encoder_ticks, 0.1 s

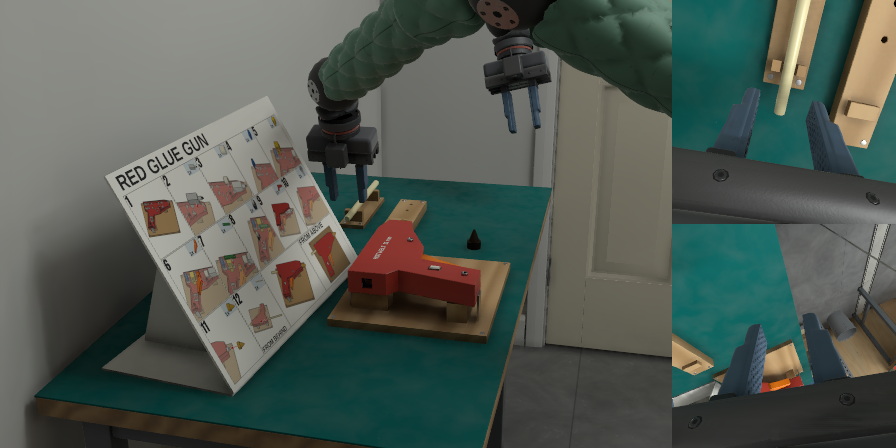R joints 80 81 -62 129 -52 86 -26, 509 -327 155, -15 53 -83, -96 13 26, 32. L joints 123 4 -130 84 -37 53 133, 806 -173 69, -4 -24 -97, -99 15 0, 40. Torso joints 451. Base. Camera 574 1326 594, 16 -92 -36, -99 -16 -3
2962,2968,1341,3515,1453,3022,1748,32,3451,2095,572,3003,1628,2655,3562,40,451,0,0,2048

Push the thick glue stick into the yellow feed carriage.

2962,2968,1341,3515,1453,3022,1749,32,3451,2096,571,3006,1626,2649,3565,40,451,0,0,2048
